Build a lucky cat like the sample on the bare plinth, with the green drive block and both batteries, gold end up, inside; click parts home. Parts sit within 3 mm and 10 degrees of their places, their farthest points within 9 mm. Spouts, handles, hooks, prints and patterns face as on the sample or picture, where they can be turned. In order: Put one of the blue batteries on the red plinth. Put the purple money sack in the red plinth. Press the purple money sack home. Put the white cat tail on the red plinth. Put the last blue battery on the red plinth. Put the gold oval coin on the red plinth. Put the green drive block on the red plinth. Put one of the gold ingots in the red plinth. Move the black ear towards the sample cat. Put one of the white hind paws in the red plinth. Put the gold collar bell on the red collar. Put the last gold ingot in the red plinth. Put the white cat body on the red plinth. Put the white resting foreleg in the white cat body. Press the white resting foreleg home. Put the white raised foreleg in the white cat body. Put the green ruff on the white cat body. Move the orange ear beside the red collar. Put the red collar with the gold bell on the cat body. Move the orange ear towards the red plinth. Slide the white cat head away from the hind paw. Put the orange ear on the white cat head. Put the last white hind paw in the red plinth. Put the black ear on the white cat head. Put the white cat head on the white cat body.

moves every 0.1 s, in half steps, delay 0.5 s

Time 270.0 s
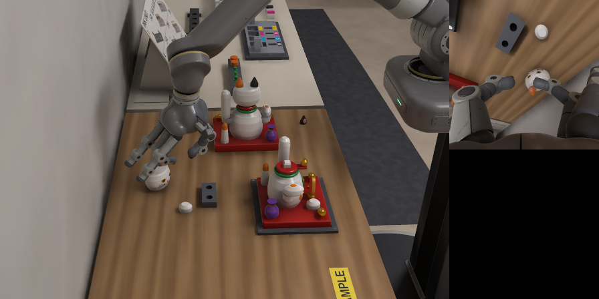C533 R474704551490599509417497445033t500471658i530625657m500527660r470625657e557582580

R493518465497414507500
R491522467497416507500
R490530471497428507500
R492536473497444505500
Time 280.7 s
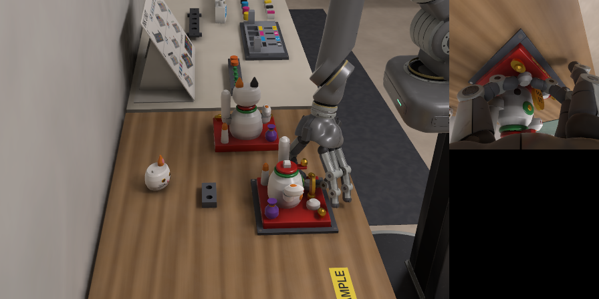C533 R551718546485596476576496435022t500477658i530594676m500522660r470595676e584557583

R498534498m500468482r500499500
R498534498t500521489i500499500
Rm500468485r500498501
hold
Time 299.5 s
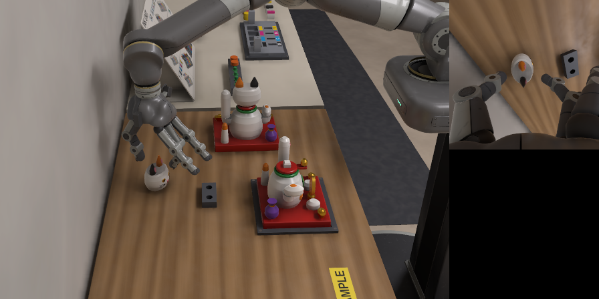C533 R458705556504600498591495459071t500452675i530624657m500546677r470622660e540609598

R498544500
R500534500
R500522500
R500512500
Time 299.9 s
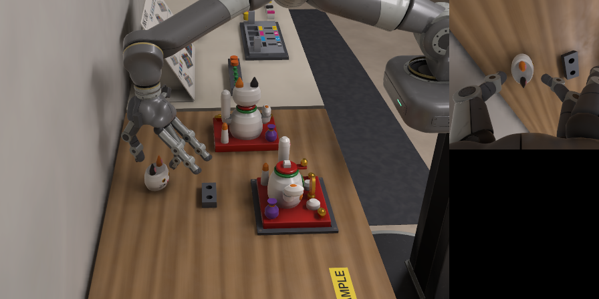C533 R457707556504600498593495463071t500452675i530624657m500546677r470625657e540610598

hold
hold
hold
Rt500506491m500492487
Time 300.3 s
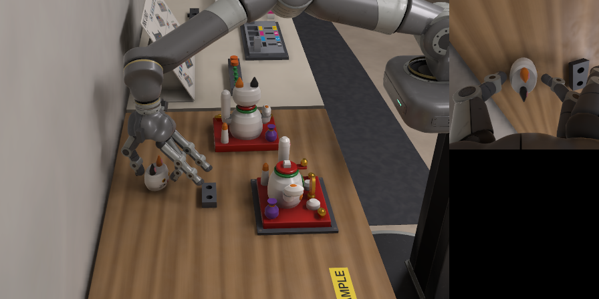C533 R457716556505600499595495469071t500452675i530624657m500546677r470625657e539616597

Rt500511486m500488483
Rt500511484m500489485
Rt500509488m500499496
Rt500510498i500497502m500491501r500497503
Rt500511504i500494505m500477497r500493506
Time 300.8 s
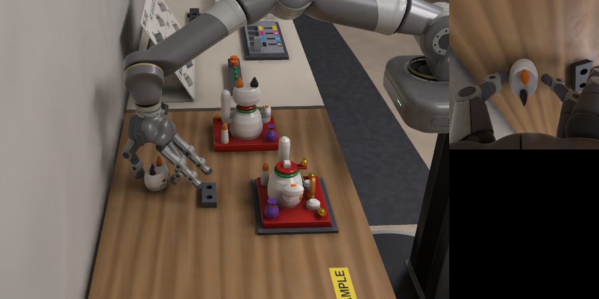C533 R457718555505600499595495469071t500452675i530624657m500546677r470625657e538617597

Rt500515504i500493506m500464488
Rt500516501i500492506r500492506
R500490500t500522491i500492506m500469482r500492506e501498506
R502474500t500525487i500492506m500473483r500492506e503488508
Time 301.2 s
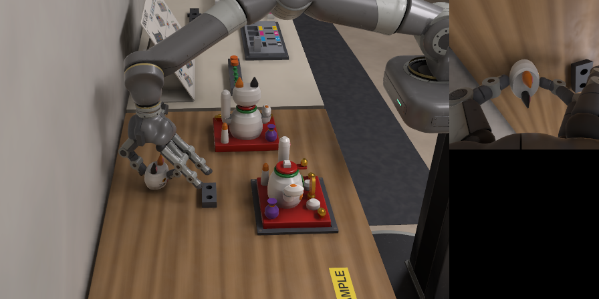C533 R457718555505600499595495469053t500462660i530624657m500538663r470625657e538617597

R515458490500498500500t500526486i500492505m500474485r500492505
R537446474500496500500i500492505m500474487r500492505
R558442457500492500500t500524489i500492505r500492505
R577446444500488500500t500523490i500492505r500492505
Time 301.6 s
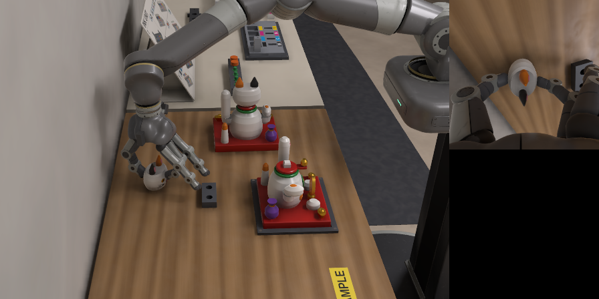C533 R457718555505600499595495469050t500458669i530616664m500531665r470617664e538617597

R588452440502486498500t500522491i500492504r500492504
R593454446502486498500
R598454451500486498500e534438511
R601454461500484498500i500496501r500496502
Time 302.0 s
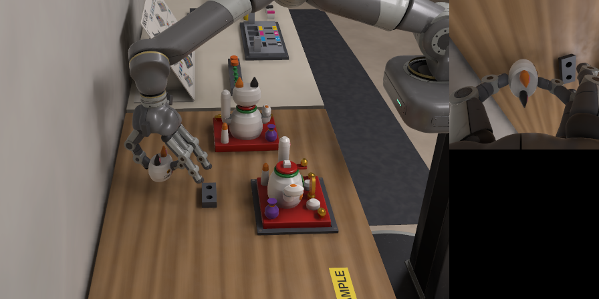C533 R463708552504600499596496471050t500460666i530606670m500533662r470607670e540609599

R603454471500484498500
R606454478500486498500
R607454488500486498500
R607456498500484498500
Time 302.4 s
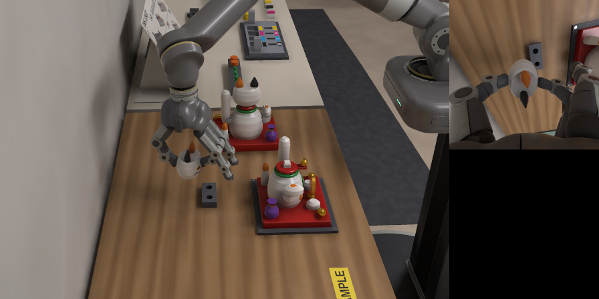C533 R482697539504600500598496481050t500460665i530598675m500534662r470598675e548593599

R606458506500484498500
R605464511499488496500
R589478511499492496500e550462521
R566498508500494498500e531480516
